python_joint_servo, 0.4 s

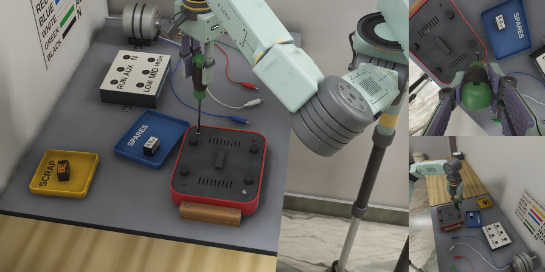R joints -60 109 60 114 58 107 -102, 593 -18 220, 0 0 -100, 61 -80 0, 31. Torso joints 584. Base. Camera 659 885 886, -6 -73 -68, -100 8 0
arm.servo_j([-1.046, 1.911, 1.040, 1.987, 1.021, 1.875, -1.772])
arm.gripper.move(0.031)
torso.move(0.584)
base.move(0.000, 0.000, 0.000)

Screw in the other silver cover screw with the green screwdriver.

arm.servo_j([-1.048, 1.899, 1.045, 1.991, 1.031, 1.876, -0.894])
arm.gripper.move(0.001)
torso.move(0.586)
